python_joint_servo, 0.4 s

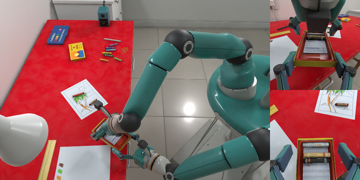R joints 8 55 76 106 -59 118, 615 -410 71, 11 -62 -78, -98 -18 0, 96. L joints -22 95 46 94 47 43, 597 -309 58, 16 -97 -18, -99 -16 0, 78. Torso joints 510. Camera 830 12 843, -44 -47 -76, -73 69 0
right.servo_j([0.138, 0.965, 1.328, 1.853, -1.028, 2.064])
right.gripper.move(0.096)
left.servo_j([-0.385, 1.661, 0.796, 1.638, 0.819, 0.749])
left.gripper.move(0.078)
torso.move(0.510)

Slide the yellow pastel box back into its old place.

right.servo_j([0.139, 0.966, 1.327, 1.852, -1.027, 2.064])
right.gripper.move(0.071)
left.servo_j([-0.384, 1.662, 0.795, 1.639, 0.820, 0.748])
left.gripper.move(0.072)
